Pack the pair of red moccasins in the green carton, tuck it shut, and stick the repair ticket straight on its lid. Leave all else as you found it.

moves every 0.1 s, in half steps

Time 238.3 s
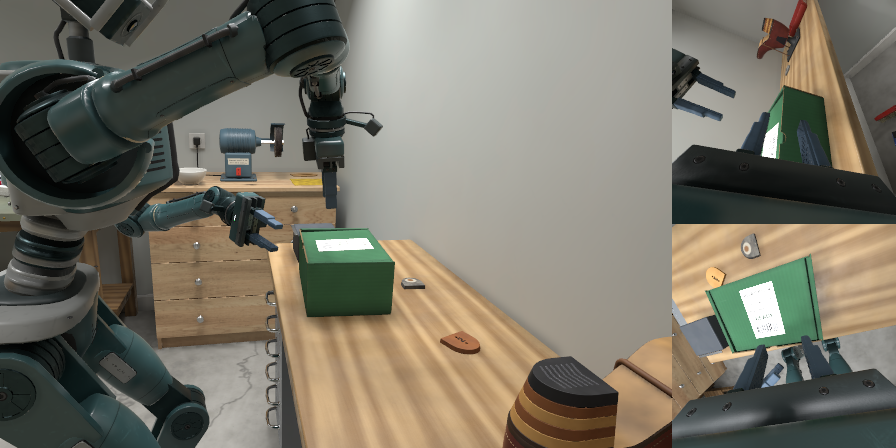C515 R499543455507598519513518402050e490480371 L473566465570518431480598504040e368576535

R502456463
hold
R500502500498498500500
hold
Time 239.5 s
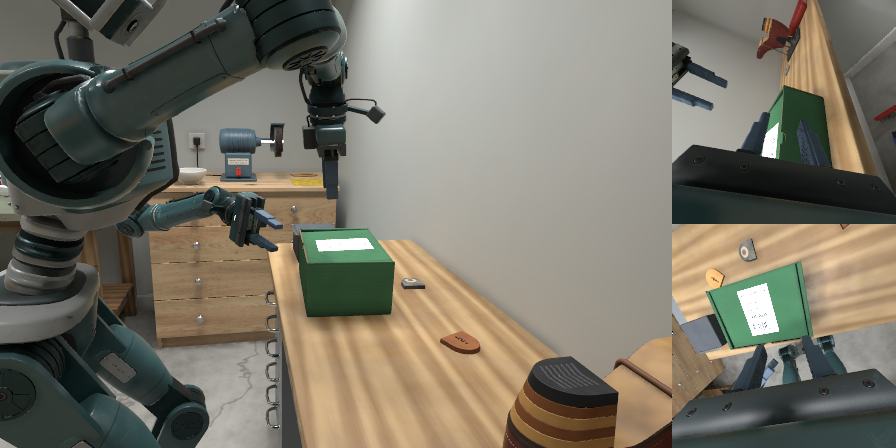C515 R499539452507598518514517402050e488479367 L473566465570518431480598504040e368576535

done
